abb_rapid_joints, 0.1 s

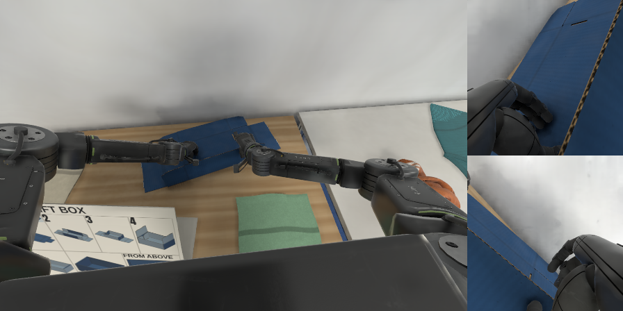R joints 45 38 -83 104 -11 -53 81, 530 -68 70, 38 11 -92, 89 24 40, 25, tips 16 13 90, 14 66 92, 5 36 62, -8 34 55, -18 33 50. L joints 78 33 -123 93 24 -37 89, 530 120 15, 0 -1 -100, -96 29 0, 30, tips 13 -18 104, 17 -60 105, 4 -61 105, -10 -61 102, -23 -63 92. Torso joints 772. Base. Head -6 57. Camera 119 -7 648, 54 -5 -84, -10 -99 0
T_ROB_R: MoveAbsJ [44.6,37.9,-82.8,104.4,-11.2,-52.6,81.5], vmax, fine, tool0;
T_ROB_R: g_MoveTo 25.3;
T_ROB_R: Set_thumb [15.8,13.2,90.2];
T_ROB_R: Set_index [13.6,65.7,91.8];
T_ROB_R: Set_middle [5.4,36.4,62.1];
T_ROB_R: Set_ring [-8.3,33.6,55.5];
T_ROB_R: Set_little [-17.7,32.8,50.3];
T_ROB_L: MoveAbsJ [77.8,33.1,-123.3,92.5,24.2,-37.0,88.5], vmax, fine, tool0;
T_ROB_L: g_MoveTo 30.0;
T_ROB_L: Set_thumb [13.3,-17.9,104.3];
T_ROB_L: Set_index [17.4,-60.1,105.1];
T_ROB_L: Set_middle [3.5,-60.8,104.9];
T_ROB_L: Set_ring [-10.4,-61.1,102.2];
T_ROB_L: Set_little [-23.2,-63.2,92.0];
Set_torso [771.8];
Set_base [0.0,0.0,0.0];
Set_head [-5.8,57.3];

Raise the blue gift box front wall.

T_ROB_R: MoveAbsJ [48.7,36.1,-84.8,101.3,-2.3,-52.4,78.2], vmax, fine, tool0;
T_ROB_R: g_MoveTo 24.9;
T_ROB_R: Set_thumb [14.2,13.6,90.3];
T_ROB_R: Set_index [13.6,65.8,91.9];
T_ROB_R: Set_middle [5.1,36.4,62.3];
T_ROB_R: Set_ring [-8.4,34.0,55.6];
T_ROB_R: Set_little [-17.9,32.8,50.1];
T_ROB_L: MoveAbsJ [76.8,32.7,-123.2,91.4,23.6,-36.7,88.8], vmax, fine, tool0;
T_ROB_L: g_MoveTo 15.0;
T_ROB_L: Set_thumb [15.6,-22.8,104.2];
T_ROB_L: Set_index [17.4,-60.6,105.5];
T_ROB_L: Set_middle [3.5,-61.2,105.0];
T_ROB_L: Set_ring [-10.4,-61.0,102.2];
T_ROB_L: Set_little [-23.1,-63.0,92.0];
